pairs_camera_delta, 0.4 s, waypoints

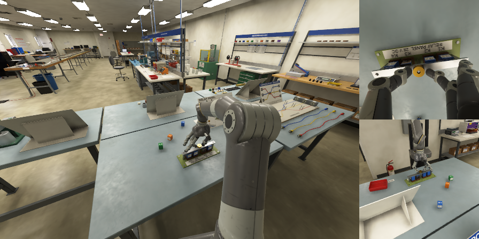R 138 174 835, 0 84 54, -97 12 -20, 33, tips 0 -30 175, 30 104 173, 0 27 178, -30 98 175. Base. Camera 697, 0 -84 -54

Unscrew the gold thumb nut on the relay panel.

position x=+0 y=+1 z=+0 rotation rx=-0.1 ry=+40.7 rz=+25.7 grip=+2 thumb thumb_x=+0 thumb_y=-1 thumb_z=+0 index index_x=+0 index_y=+15 index_z=-10 middle middle_x=+0 middle_y=+1 middle_z=+0 ring ring_x=+0 ring_y=+25 ring_z=-16 | base forward=+0 left=+0 turn_left=+0.0
